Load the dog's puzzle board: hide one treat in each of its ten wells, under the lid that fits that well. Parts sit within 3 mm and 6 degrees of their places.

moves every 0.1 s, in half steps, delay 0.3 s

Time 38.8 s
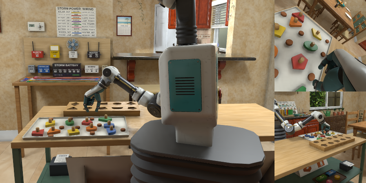C512 R444599596500600500400500490018t515524624i515569625m506543574r490541566l478539560e531582565

R501540498500500500500
R502526496
R502514496t501504500i500495500
R502506496
R501502498t500504500i500495500
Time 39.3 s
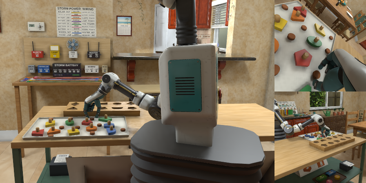C512 R444609597500600500401500490018t515524624i515569625m506543574r490541566l478539560e532585562

Rt500503500i500495500
Rt500503500
Rt500499500i500498499
Rt500505499i501494498m500500499r500500499l501500499
Rt501511497i502489496m500500497r500500497l501500497
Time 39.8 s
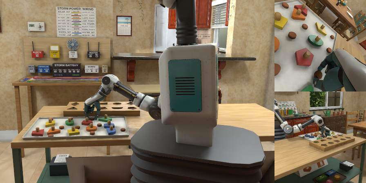C512 R443610596499600500401499490011t515528624i515564626m506543574r490541566l478539560e532586562

R503492499t501514496i502487496
R501480498t501514496m500500497r500500497l501500497
R504458502t501511497i501490497m500500497r500500497l501500498
R510438506t501506499i501495499m500500497l500500498
R525426519t500504499i500496499m500500497r500500497l500500498
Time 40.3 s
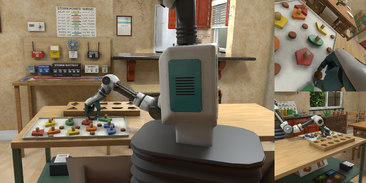C512 R444609597500600500400500490008t515530624i516562625m507543571r490540563l479539557e532585562

R541426537m500500497l500500498
R561438556500502500500m500500497r500501498l500501498
R576462573t501505499m500501498
R585482581
R588494585498502499500
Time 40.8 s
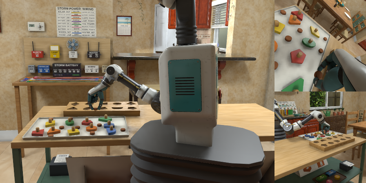C512 R451594603500600500400500490010t515529624i515563625m507544566r490540559l479540554e539576572

R582500578500504500500
R571504569
R556510552
R539512536
R523510518
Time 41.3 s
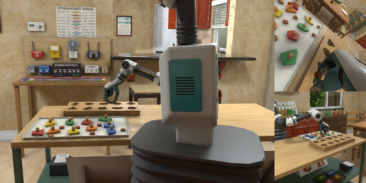C512 R470593623500600500400500492010t515529624i515563625m507544565r490541559l479540553e560558583

R510504506
R504498500
hold
hold
R500516496
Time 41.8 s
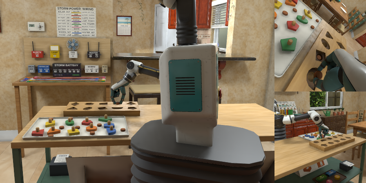C512 R476595629500600500400500493010t515529624i515563625m507544565r490541559l479540553e564554584

R498534495t500504499i500497499r500501499
R498542495t500501500i500499500r500501500
R499530497t500499500i500501500r500499500
R500518496t500497500i500503500r500499500
R502506496t500496500i500504500
Ri500503500
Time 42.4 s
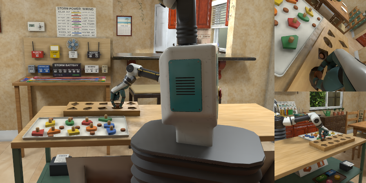C512 R475602628500600500400500493011t515528624i515564625m507544565r490542558l479540553e562559583

hold
Rt501496500
hold
Rt501495500
R502490496t501495501i500501500
R503478497
R498458495t501494501
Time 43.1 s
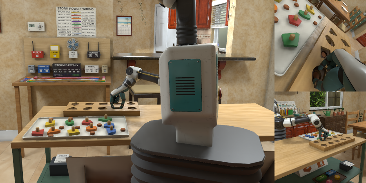C512 R475604628500600500400500493014t515526623i515567625m507544565r490541558l479540553e562559583

R488438488500502500500
R465438479t500501500i500501500m500499503r500500502l500500502
R442458467500504500500i500502500m500499505r500498503l500500503
R413480453500504500500m500500506r500499506l500499503
R391492439500506500500t499502500m499500505l500500503
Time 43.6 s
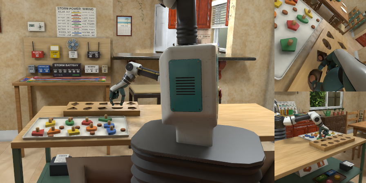C512 R473594627500600500400500493020t516521624i515568625m507544566r490541559l479540553e560557584

R375494430500506500500t499501500m499500502l500500502
R370494428500506500500m500500502r500500502l500500502
R372494429502506501500m500500502r500501501
R372496429502506501500
R383504433503506499500l501500501
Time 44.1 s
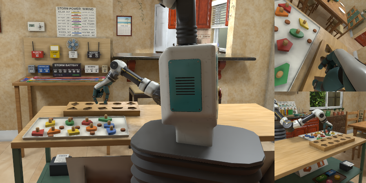C512 R446592613500600499400500498018t515524624i515570625m506543572r490540565l478540558e530573572

R395514441
R420526453502504501500l500499501
R446530469l500499501
R471524481
hold
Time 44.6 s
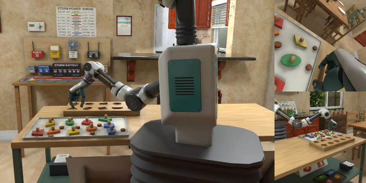C512 R419595599500600499400500502018t515524624i515570625m506543574r490541566l479540559e502572554

hold
hold
R501520498
R499542497
R499554497
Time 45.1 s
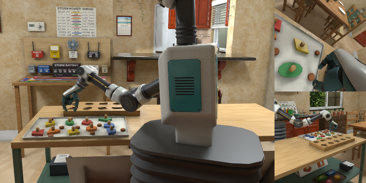C512 R415598597500600500400500503018t515524624i515570625m506543574r490541566l479539560e499572552

R499540497
R501526498
R503512497t500504500i500497500
R503504497
R503500499t500504500i500496500
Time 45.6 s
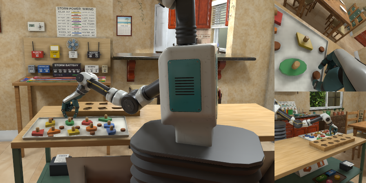C512 R414609597500600500400500503018t515524624i515570625m506543574r490541566l479539560e500575550

R501500498t500504500i500496500
hold
Rt500504500i500496500
Rt500499500i499500500
Rt500505499i500495499m500500499l500500499
R501492498t501510497i501490497m500500497r500500497l501500497
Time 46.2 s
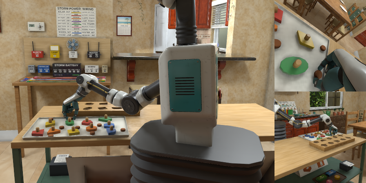C512 R415610597500600500400500503011t515529624i516565625m506543574r490541566l479539560e501575550

R501480498t501514496i502487496
R506458502m500500497r500500497l501501497
R512436507500502500500t500509498i501491498m500500497r500500497l501500497
R526426520500504500500t501505499i501495499m500500497
R542426535500506500500m500500497r500500497l500500498
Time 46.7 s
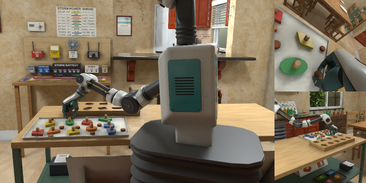C512 R414607597500600500400500503008t515531624i515563625m506543571r490541563l479539557e500574551

R561442556500508500500m500500497
R578464574500510500500m500500497r499501498l500501499
R589484583498510499500
R592494586498512499500
R590494585500512500500m500501500r500501499l500501499
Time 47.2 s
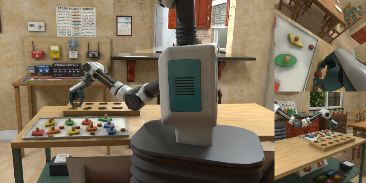C512 R426593608499600500400499508009t515530624i516564625m506544566r490541559l479540554e507572560

R590496585501512498500
R591496584500510500500
R591496584500512500500
R593496584500512500500
R592496586500512500500
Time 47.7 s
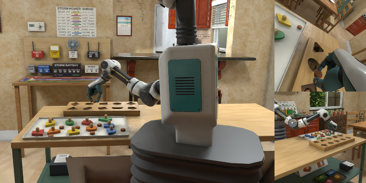C512 R447592629500600500402500517009t515530624i516564625m506544565r490542558l479541553e525569573

R584500579502510501500
R574504568502510501500
R556510552
R542512535501506498500
R523508518
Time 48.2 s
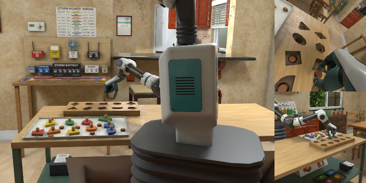C512 R468593649500600500404500526009t515530624i516564625m506544565r490542558l479541553e538561581

R511502505
hold
hold
R502496496
R502498496
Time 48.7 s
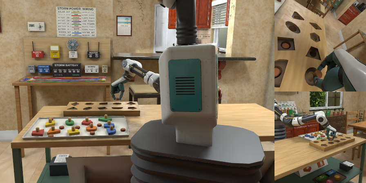C512 R474596655500600500404500529009t515530624i516564625m506544565r490542558l479541553e539559582

R500512496
R500528494t500504499i500496499
R500534494t500501500i500499500
R502526494t500499500i500501500
R502514496t500497500i500503500
R502504496t500496500i500504500
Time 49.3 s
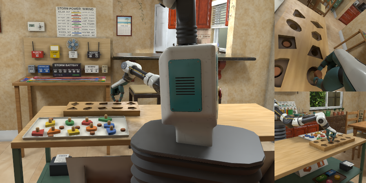C512 R474600654500600500404500529010t515530624i516564625m506544565r490542558l479541553e538561581

hold
Rt500497500m500499503r500500502l500499502
hold
Rt500497500i500502500
Rm500500501r500499502l500500501
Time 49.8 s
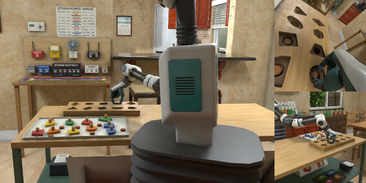C512 R473603654500600500404500529015t515526624i516568625m506544566r490542558l479541553e538561581

R502490494t501496500
R502478494
R502458490499498502500
R501438483499496502500t500499501m500500501l501500501
R497440466500488500500t499501501m500500503r500500502l500500502
R490462442500480500500m500500504
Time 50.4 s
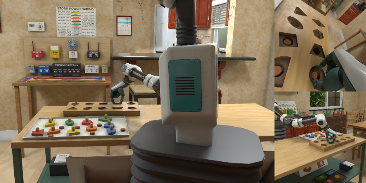C512 R473601654500600500404500529019t516523624i516570625m506544569r490541561l478540555e539561581

R484486413500470500500i499500500m500500502r500500502l500500502
R481496390500462500500m500500502r500500502
R479496379500456500500m500500502r500500502l500500501
R478496371500452500500r500500502l500500501
R476498371497452501500
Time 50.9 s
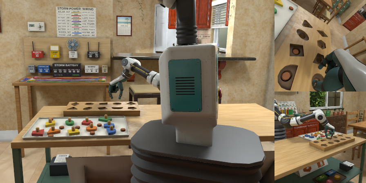C512 R471592642500600500401500514018t515524625i515570625m506543572r490541564l478540557e549561582

R476498371497454501500
R475496373497454501500l501499501
R475496373500454500500
R475496373498452499500
R475496373498454499500
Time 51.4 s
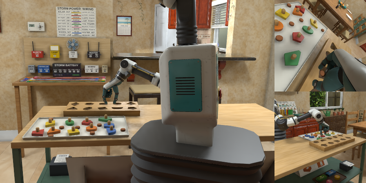C512 R465592612500600501403500476018t515524625i515570625m507543574r490541566l478540559e555564581

R476502381497456501500
R481514396499462502500
R486524420500470500500
R490528442500480500500
R493522465500488500500
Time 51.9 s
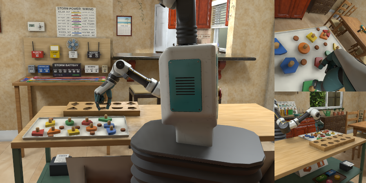C512 R459593582500600500419500441018t515524625i515570625m507543574r490541566l479539559e545576573

hold
R502500494
hold
hold
R501520498
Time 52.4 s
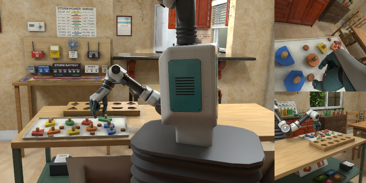C512 R457599572500600500427500431018t515524625i515570625m507543574r490541566l479539559e541582567

R500542500
R502552501
R502542501
R501526498500500500500
R501514498t500507500i500495500
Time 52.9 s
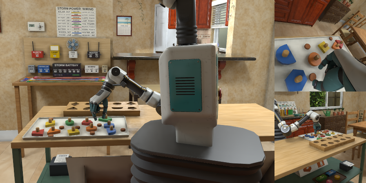C512 R457604573500600500427500431018t515524625i515570625m507543574r490541566l479539559e542585565

R502504496
R502502496t500506500i500495500
Rt500506500i500494500
Rt500503499i500498499
Rt501508497i501494498m500500499r500500499l500500499
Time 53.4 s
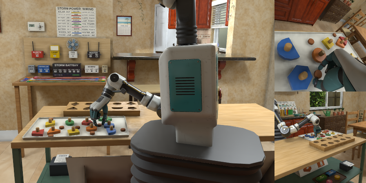C512 R457610573500600500427500431011t515529625i515566626m507543574r490541566l479539559e542586564

Rt502514495i502489496m500500497r500500497l500500497
Rt502516495i502486496
R501492498m500500497r500500497l501500497
R501480498m500500497r500500497l501501498
R504460502t501511497i502489497m500500497l501501498
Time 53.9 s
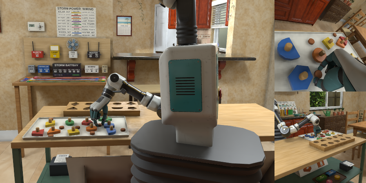C512 R457610573500600500427500431008t515531624i515564625m507543572r490541564l479539558e542586563

R510438508t500507498i501493498m500500497r500500497l500500498
R520428526500498500500t500505499i501495499m500500497l500500498
R533426544m500500497r500501498
R548442566500496500500m500501498l500501499
R562464585500496500500
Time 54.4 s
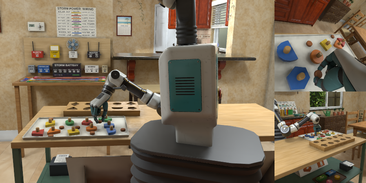C512 R458602574500600500427500431008t515531624i515564625m507544568r490540560l479540554e543581569

R570484597500496500500t501507498i501493498r499501499
R572492602500496500500t501506499i501494499
R571496599500494500500
R569496598500494500500
R571498599500494500500i500494498
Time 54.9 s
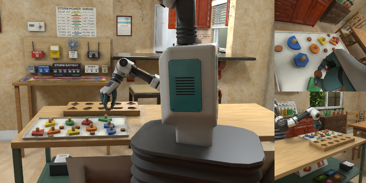C512 R471592593500600500430500429009t515531624i516565625m507545565r490542558l479541553e558560582

R573496600
R569500594501496498500
R559504581501496498500t501507498i501493498
R544512560501496498500t500509498i501492498m500500499
R532514537t501510497i502491498r500501499l500501499
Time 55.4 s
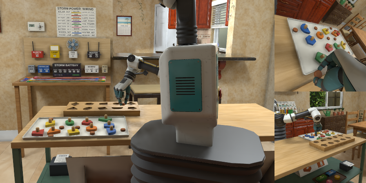C512 R488592618499600499433499426009t515531625i515565625m507545565r490542558l479541553e561551586

R520510519501498498500t501511497i502489497m500500498r500501498
R508504506t501510497i501490497l500501499
Rt500505499i500494499
R502496496m500500501r500500501
Rl501499501
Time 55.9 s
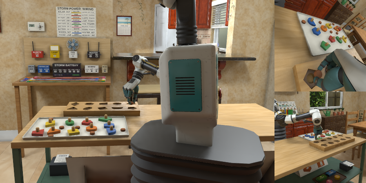C512 R497595630500600499434499425008t515531624i516564625m507545563r490543557l478542552e554553586

R502498496502500501500
R502512496
R503526497t501505499i501495499m500500501
R504530495t500502500i500498500m500500501
R502524494t500499500i500501500m500500499
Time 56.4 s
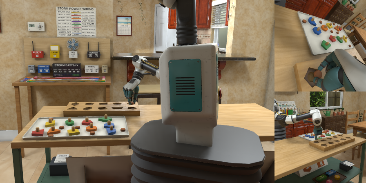C512 R497596630500600500435500424009t515531625i515565626m507544564r490543558l479541552e554553585

R502514496t500497500i500503500m500500499
R502506496t500495500i500505500
Rt500494500i500505500m500500502r500498503l500499502
Rt500493500i500503500m500499507r500498504l501498503
Rt500493500i500503500m499499509r500500504l500499505
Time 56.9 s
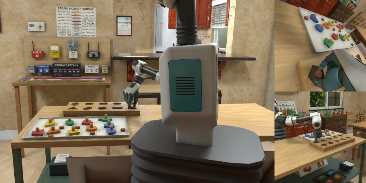C512 R497602630500600500435500424012t515529625i515567626m507544564r490543558l479541552e553556585

Rt500493500r500500504
Rt500492500m499500504l500500503
R503490497i499504500r500500502
R503478497t500492501r500500502l500500502
R499460493500502500500
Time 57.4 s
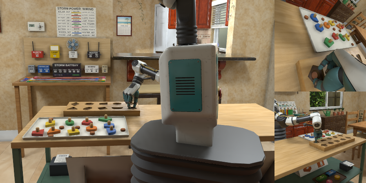C512 R497602630500600500435500424014t515527623i515568625m506543572r490541563l478540557e553556585

R489442489500504500500t501501501i501497500r500499501
R471444477500508500500t501510499i501490499m500500498r500499499l501500498
R447464465500516500500t500504500i500498500m500500501r500499500l501500500
R422486452500524500500t500508499i500494499m500500499r500500499l501500499
R404496440500532500500t499498501i499504501m500501502r500500501l500500501
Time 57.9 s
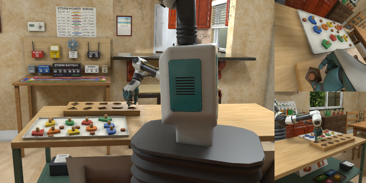C512 R496595630500600500433500426021t515521624i515570625m506543574r490541566l478539560e555553586

R390498432501538503500
R386498426501542503500
R387496422499546502500t500498500i500501500
R391496419500550500500
R393496418500554500500
